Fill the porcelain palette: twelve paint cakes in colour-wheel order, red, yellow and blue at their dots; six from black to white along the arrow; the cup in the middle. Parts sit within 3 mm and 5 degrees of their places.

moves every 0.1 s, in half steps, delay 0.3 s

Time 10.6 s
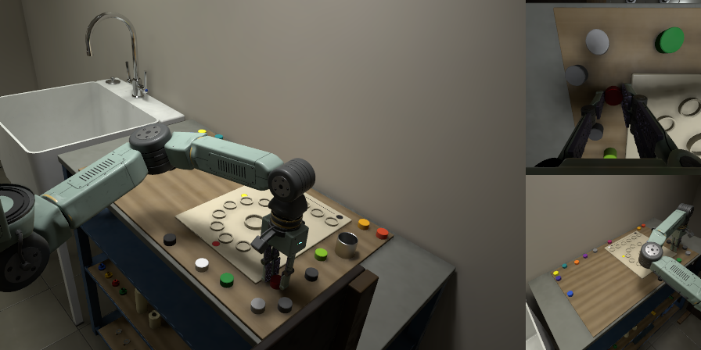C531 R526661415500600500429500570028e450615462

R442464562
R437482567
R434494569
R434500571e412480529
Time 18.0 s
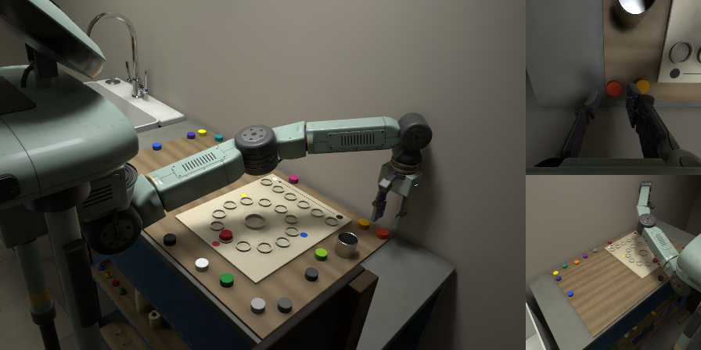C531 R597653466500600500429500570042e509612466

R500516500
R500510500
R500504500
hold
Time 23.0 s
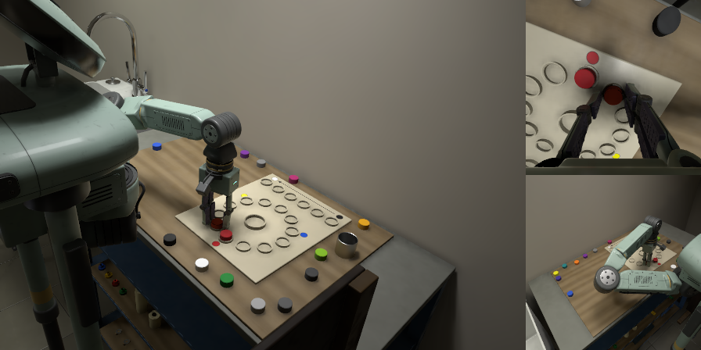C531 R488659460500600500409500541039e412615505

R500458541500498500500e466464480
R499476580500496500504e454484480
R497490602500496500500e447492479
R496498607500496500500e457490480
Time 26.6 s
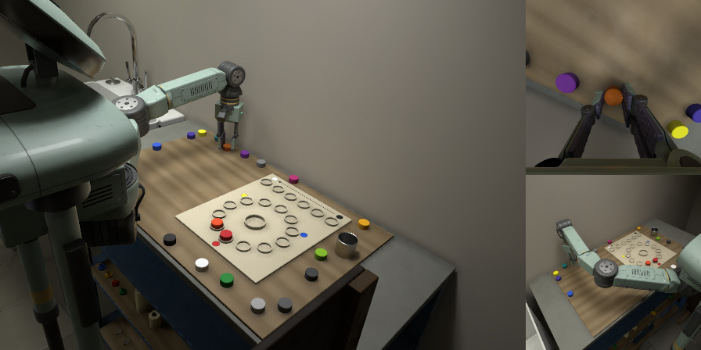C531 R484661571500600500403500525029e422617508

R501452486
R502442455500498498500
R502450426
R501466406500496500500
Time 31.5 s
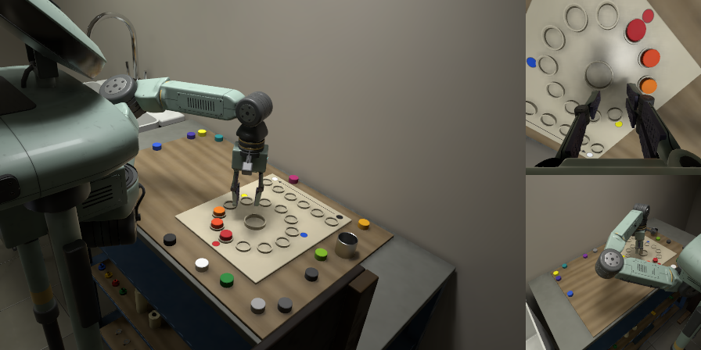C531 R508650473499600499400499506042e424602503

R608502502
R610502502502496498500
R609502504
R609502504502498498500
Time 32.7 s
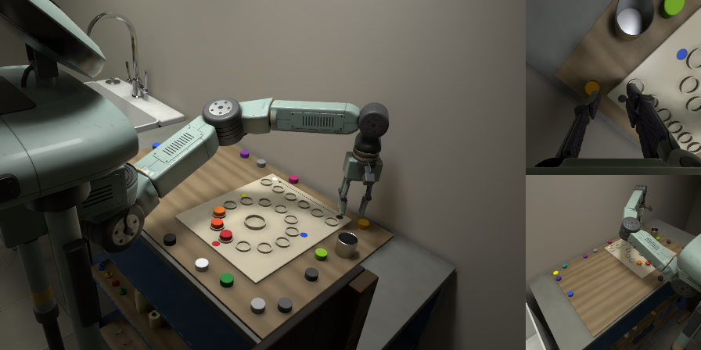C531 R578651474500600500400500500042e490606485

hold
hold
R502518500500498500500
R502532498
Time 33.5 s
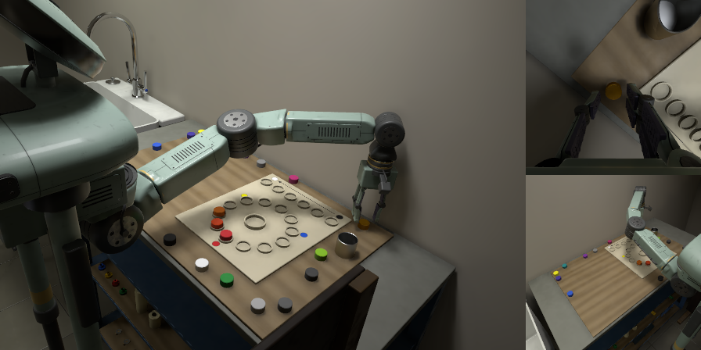C531 R586657474500600500400500499042e496610481

R500504500
hold
hold
hold
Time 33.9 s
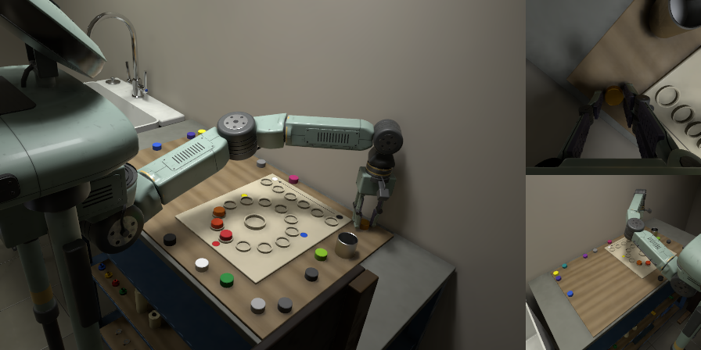C531 R586661474500600500400500499030e496611482

R500502500500500500492
hold
hold
R494476501
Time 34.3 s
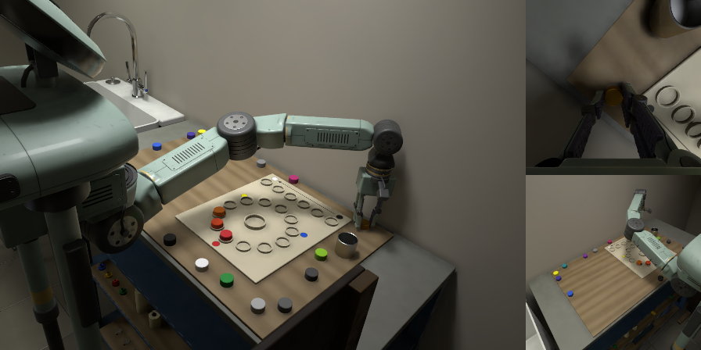C531 R586661474500600500400500499028e496611482

R484452503
R452440505
R420448509
R401466513
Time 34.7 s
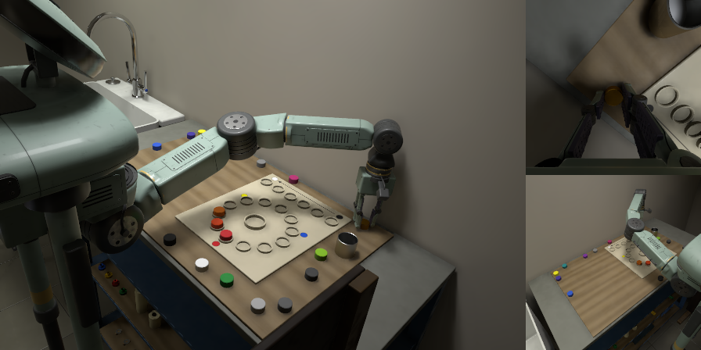C531 R585659474500600500400500499028e496610482

R388484513
R386496511
R384498512
R386498511e392484533
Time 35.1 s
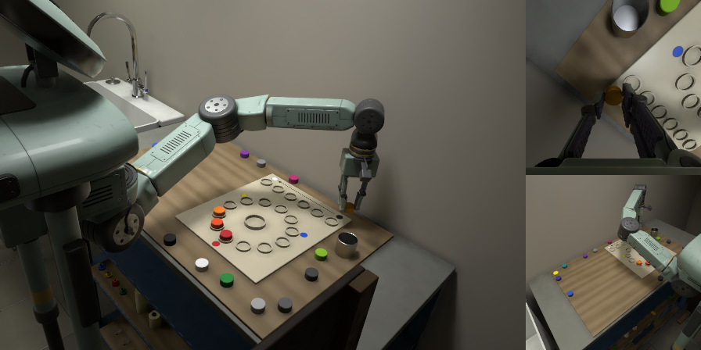C531 R570649476501600501400501499028e482603490

R386500511
R386500511
R386500511
R386500511
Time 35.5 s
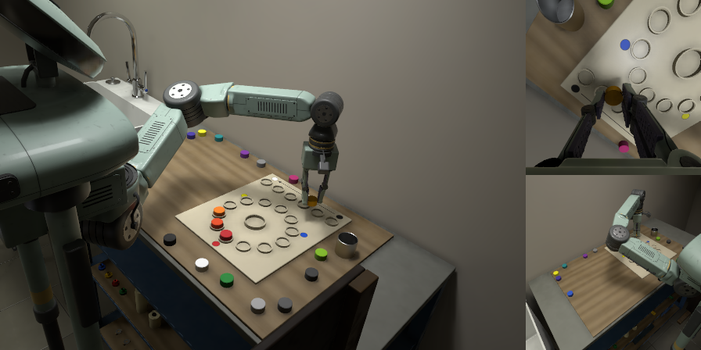C531 R546648479501600501400501499028e458600500

R384500512
R384500512
R388502513
R412504510
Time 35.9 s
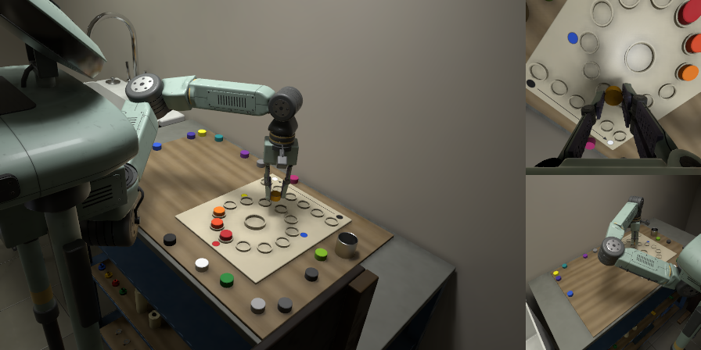C531 R521648481501600501400501499028e433600503

R440504505
R468504502
hold
R500500500
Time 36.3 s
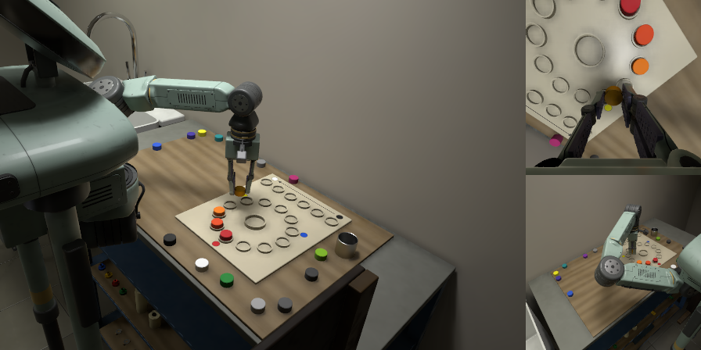C531 R498649484501600500400501499028e410604501

hold
R500504500
R500526500
R500546500
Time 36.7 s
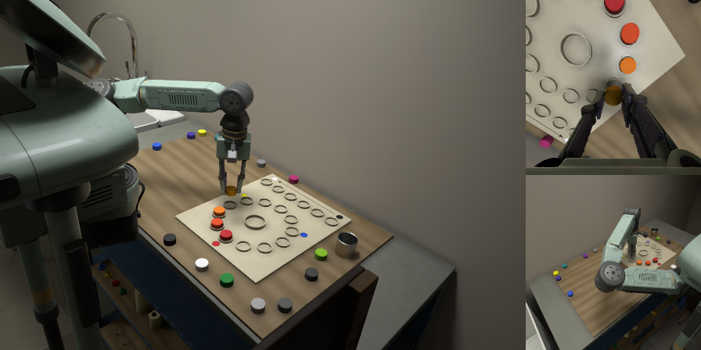C531 R494649484500600500400500499028e407605501

R500544500
R500526500
R500516500
R500512500
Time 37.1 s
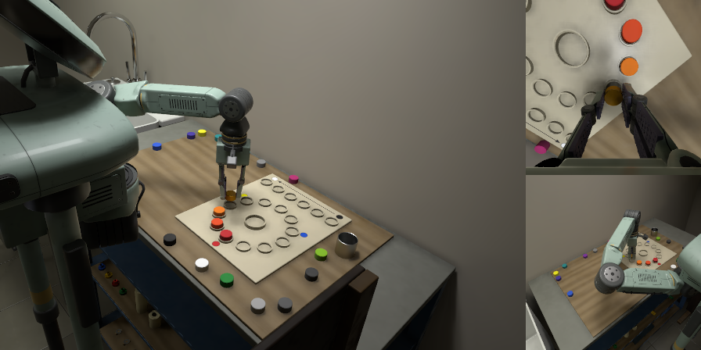C531 R494654484500600500400500499028e406607501

hold
hold
hold
R500500500500500500510
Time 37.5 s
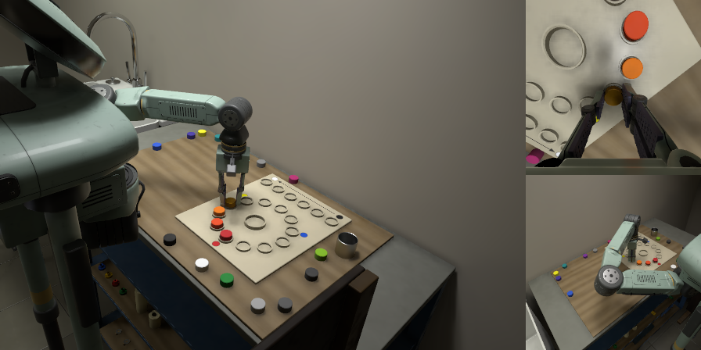C531 R494659484500600500400500499028e406609502

hold
hold
hold
hold
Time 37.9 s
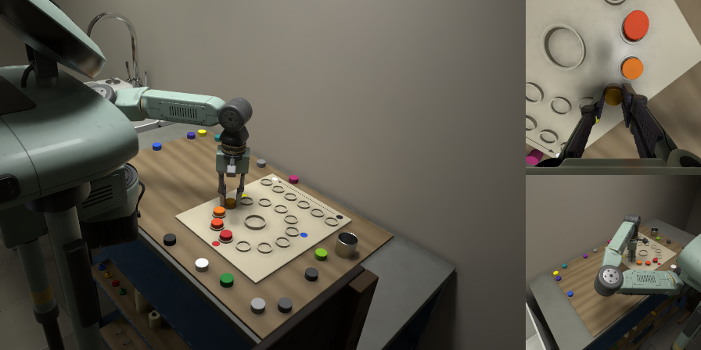C531 R494659484500600500400500499030e406609502

hold
R500474500
R497452507
R483456540
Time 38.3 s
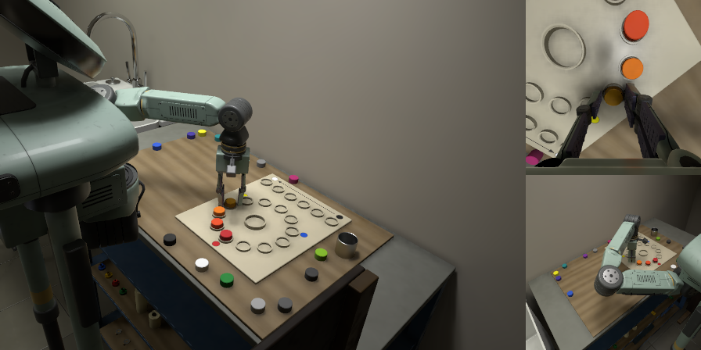C531 R494659484500600500400500499038e406609502

R467474575500500500504e465506488
R459490597e455516488
R458498600e464520491
R458502602e466500484
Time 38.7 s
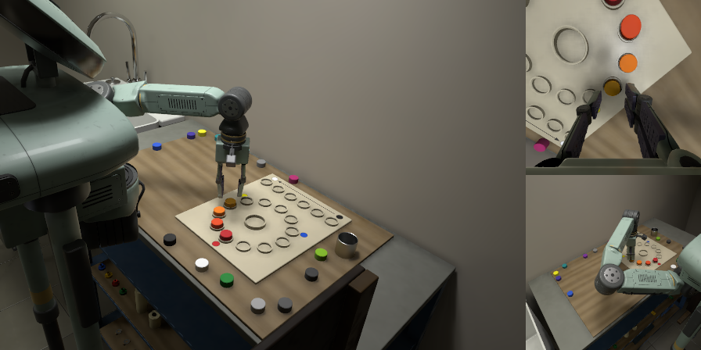C531 R493652487500600500400500499038e405607501

R458502602e470484479
R456500604e479490486
R456500604
R456502604
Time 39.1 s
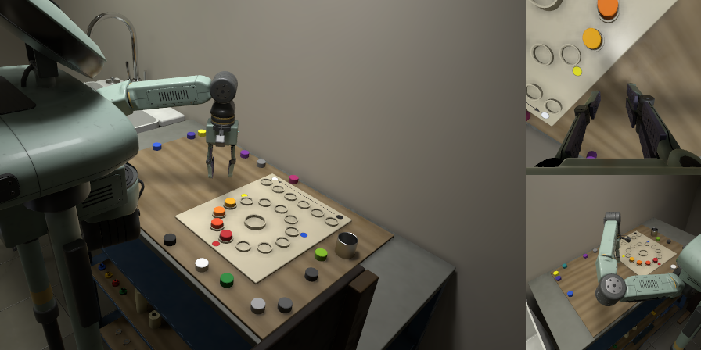C531 R484651509500600499400500499042e396610498

R458502600
R456500604
R458500603
R458502602
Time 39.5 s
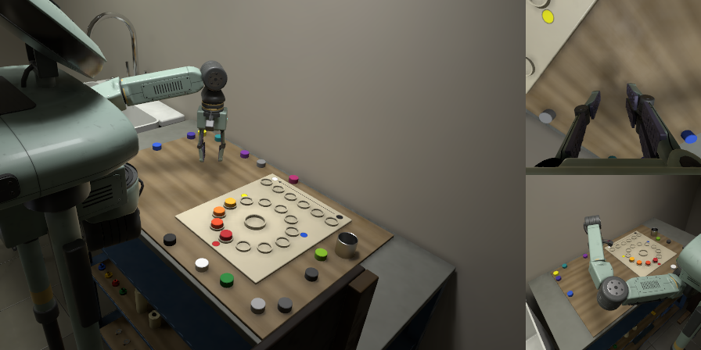C531 R474651531500600499400500499042e393610497

R458502602
R459502605
R460504601
R458506602
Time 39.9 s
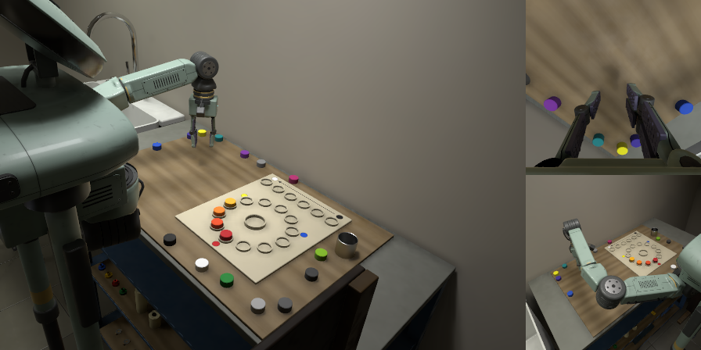C531 R465650553500600499400500499042e396612499

R460512599
R468516581
R480516555
R489508529
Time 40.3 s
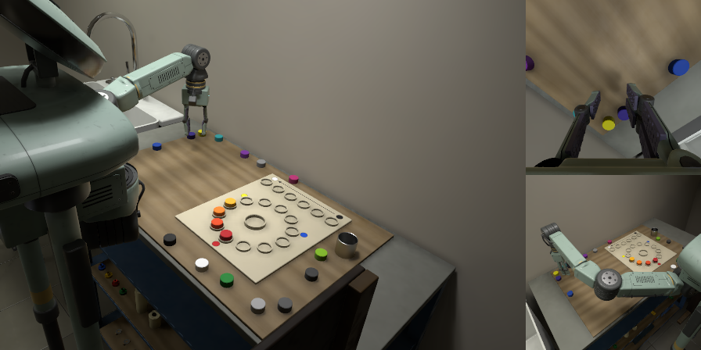C531 R455651575500600499400500499042e407613503

R498502511
hold
hold
R502516502
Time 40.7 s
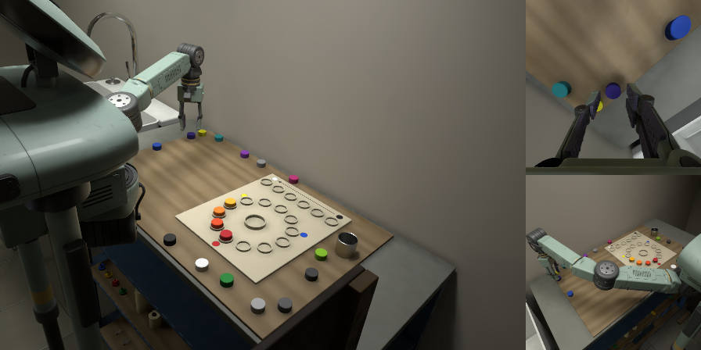C531 R450654588500600499400500499042e418615507

R502532502
R502534500
R502524500500500500480
R500514500
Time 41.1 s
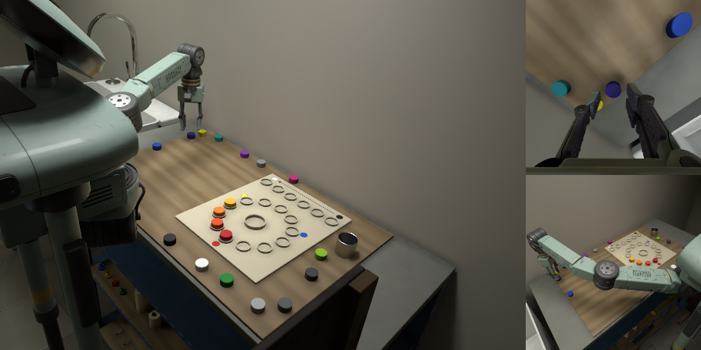C531 R450655588500600500400500499042e417615507

R500508500
R500504500
R500502500
hold
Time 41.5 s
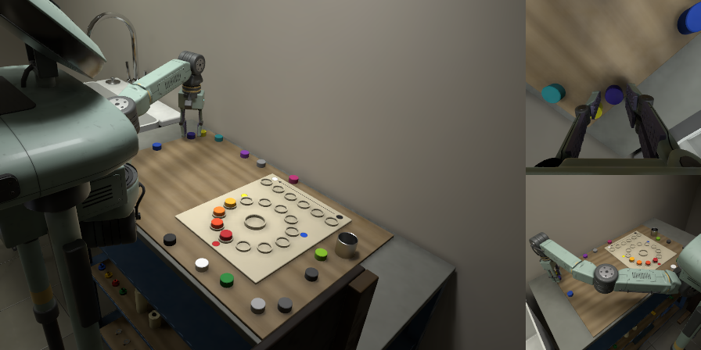C531 R450660588500600500400500499039e415618507

hold
R500502500500500500491
hold
hold
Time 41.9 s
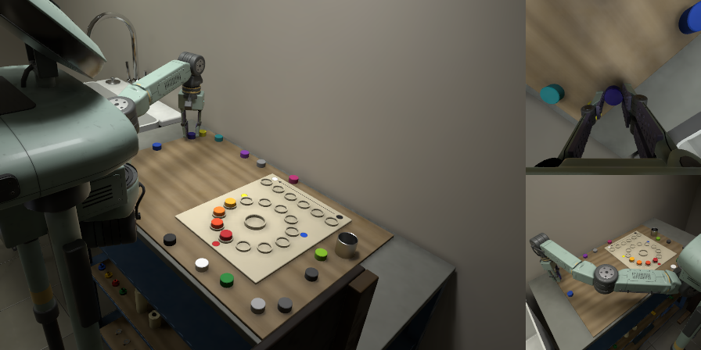C531 R450661588500600500400500499028e415618507

R501478496
R508452486
R523440461500498500500
R536448434500496500500
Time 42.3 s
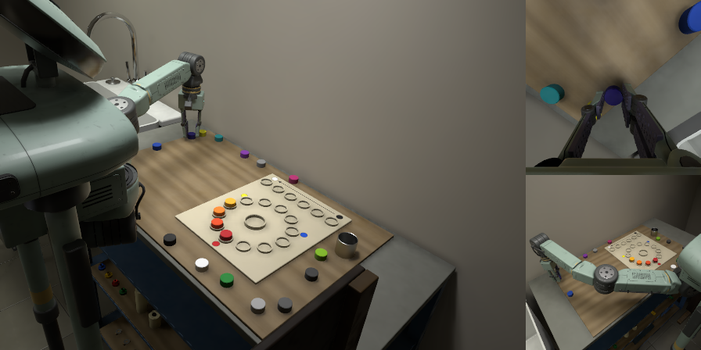C531 R450661588500600500400500499028e415618507

R549464415500494500500
R552484409498492498500
R555496404498490498500
R555498404498492498500
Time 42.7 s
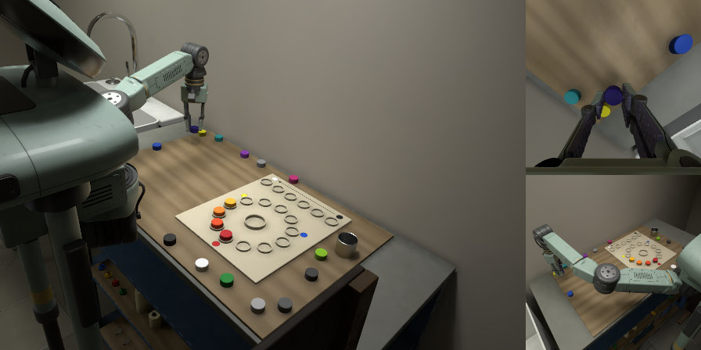C531 R455650580500600501400500497028e410612504

R555498402498492498500
R557500402498492498500
R555500404498492500500
R555500404498490500500
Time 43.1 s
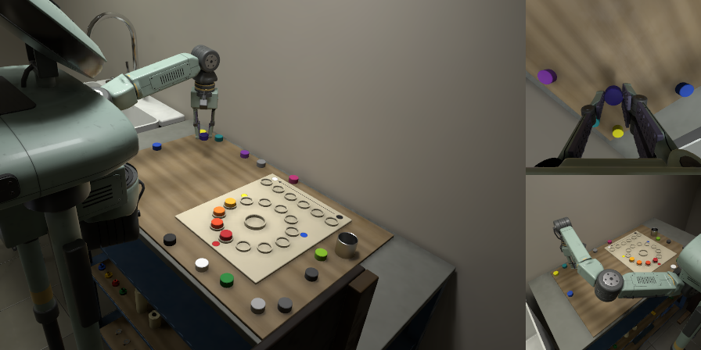C531 R466648560500600501400500491028e401611501

R555500404498490498500
R557500402498492498500
R557498404498492498500
R555498404498492500500
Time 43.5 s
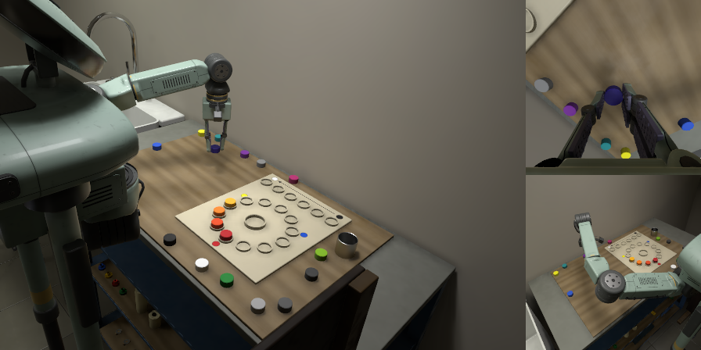C531 R478648539500600501401500484028e400609499

R557500404498492500500
R557500402498492498500
R555500404498492498500
R556500406498492500500e547470501
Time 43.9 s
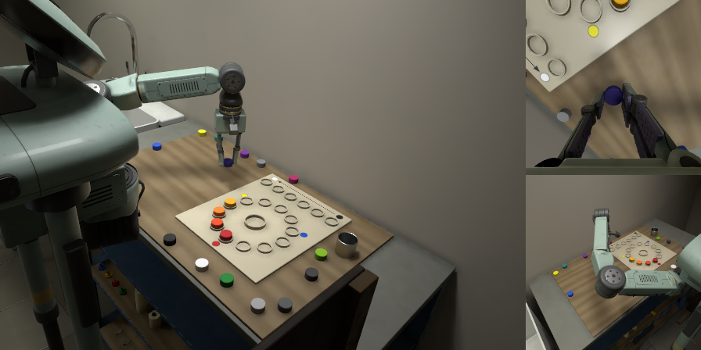C531 R490648518500600501402500478028e403605500

R557500404498492500500e561484509
R555498404500490498500e566504516
R554500406500490498500e569498511
R554500406498492500500e579500510
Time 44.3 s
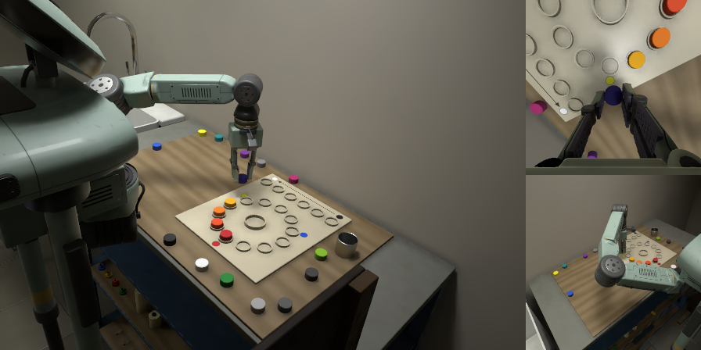C531 R502648497500600501404500472028e413600501

R555500402498492500500e589506508
R554502406498492498500e589496496
R555506404500492498500e593502495
R550510411500492500500e595514494
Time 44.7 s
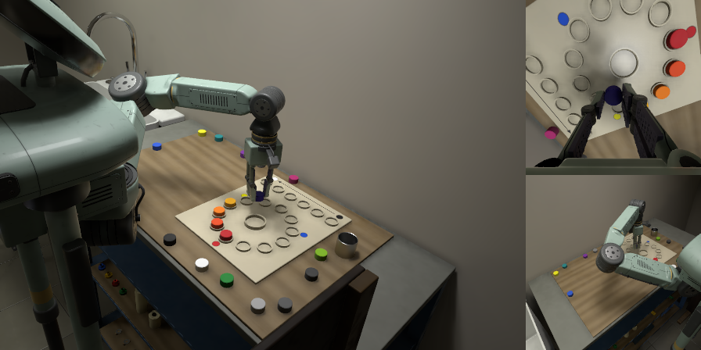C531 R514648476500600501406500465028e429599503

R540514429498494500500
R528514452498494498500
R514508475500496498500
R505502493
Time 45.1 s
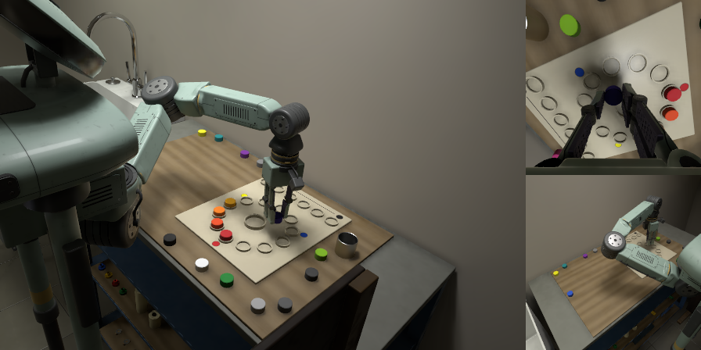C531 R526650456499600501409500459028e450600502

hold
hold
R500516502
R500532500
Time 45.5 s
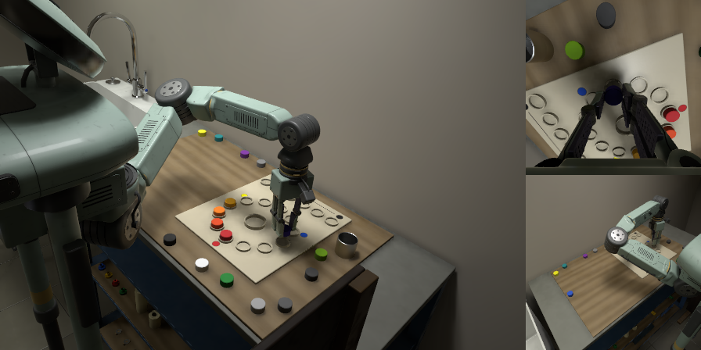C531 R530651449500600500410500457028e456600501

R500534500
R500524500
R500514500
R498510500
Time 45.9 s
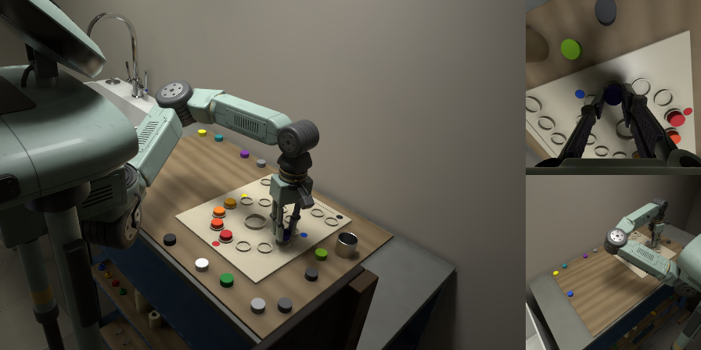C531 R530656449500600500410500457028e456601501

R500508500
hold
hold
R500500500500500500510
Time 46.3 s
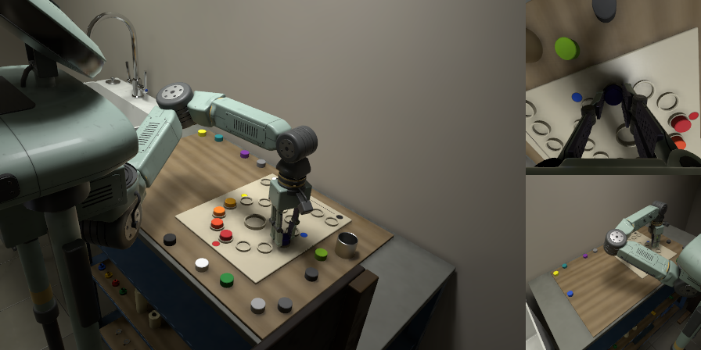C531 R530659449500600500410500457028e456603502

hold
hold
hold
hold
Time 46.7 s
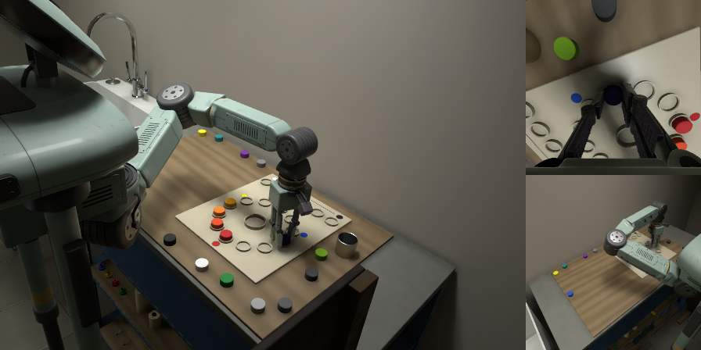C531 R530659449500600500410500457031e456603502

hold
R499476504
R494454513
R484458546500496500500
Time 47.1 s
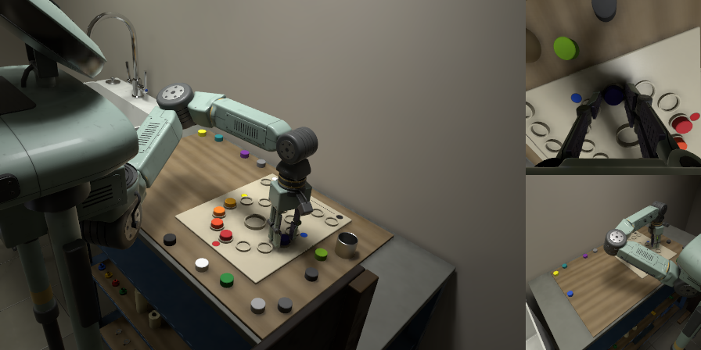C531 R530659449500600500410500457038e456603502

R474474578500490500504
R465488596500488500500
R464494598500488500500
R464498598500488500500
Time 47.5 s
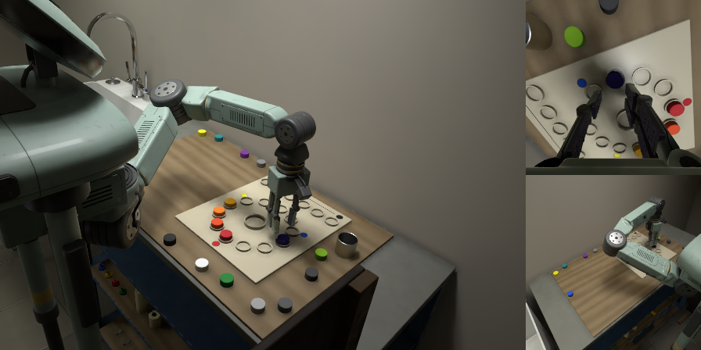C531 R527652456500600500411500455038e452601502

R464502602500486500500
R464502600502486502500
R464500598502488502500
R464500600502488500500
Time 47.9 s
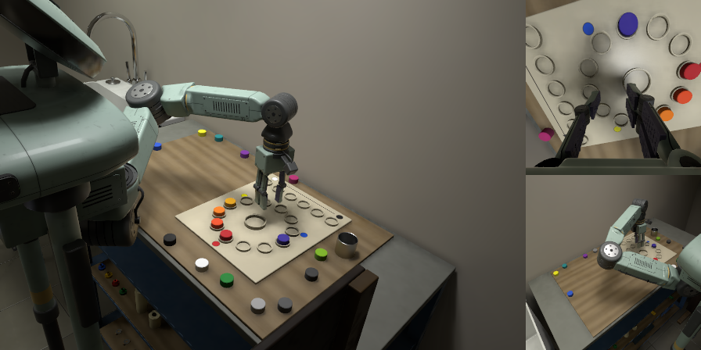C531 R519650478501600500415500447042e436605505

R464500600500486500500
R466500598500486502500
R466500598502488502500
R464502600502488500500
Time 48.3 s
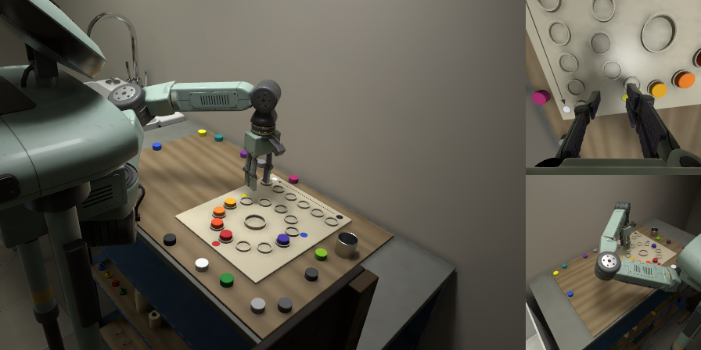C531 R511650500500600500421500439042e424608506

R464502600502486500500
R466500598502486500500
R466500598502488500500
R466500598502488502500
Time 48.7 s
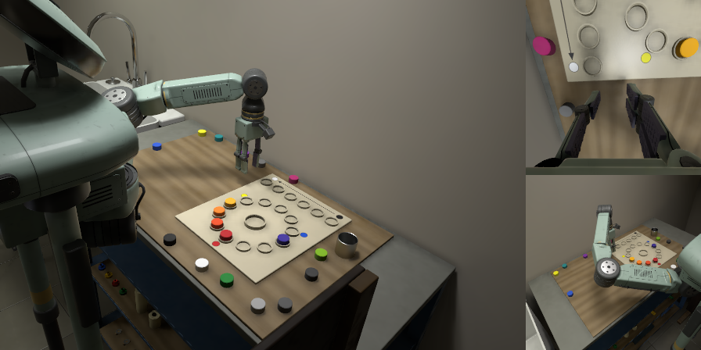C531 R503651522500600499428500431042e417611505

R464502600500486502500
R466502602502486500500
R469506595502488500500
R474508576502488500500
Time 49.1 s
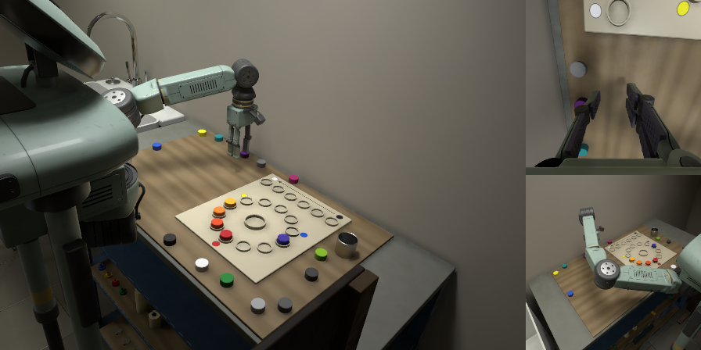C531 R495650544500600500435499424042e416612506

R483508552502490500500
R493504528
hold
hold
